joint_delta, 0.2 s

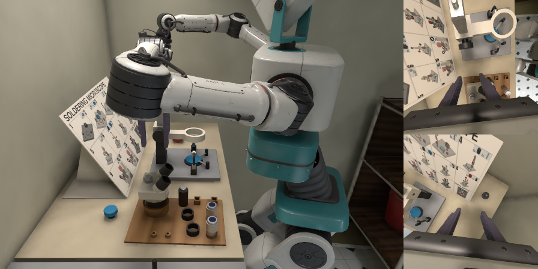R joints 116 34 -109 79 -68 78 1, 572 -172 217, 17 15 -97, 66 -75 0, 61. L joints 110 46 -97 117 -75 90 -1, 391 178 168, 1 0 -100, -94 -34 0, 53. Torso joints 279. Base. Camera 50 805 535, 27 -86 -43, -95 -32 3

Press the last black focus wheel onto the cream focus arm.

R429492504422474428436500 L501499500499501502500500
